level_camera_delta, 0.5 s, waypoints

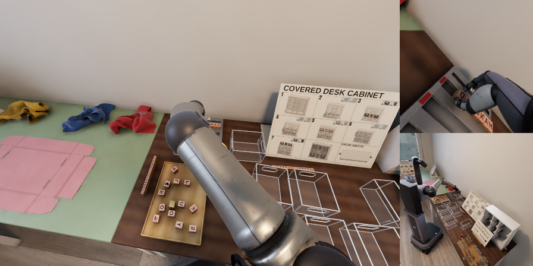R -15 579 569, 1 100 3, 16 -3 99, 9, tips 13 24 104, 13 53 105, 6 38 53, -8 36 47. Base. Head -20 49. Camera 611, 0 76 65, 100 0 0

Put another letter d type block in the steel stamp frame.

R500496500500500500503t500497500i500503500r500500500 B499500500 E501500
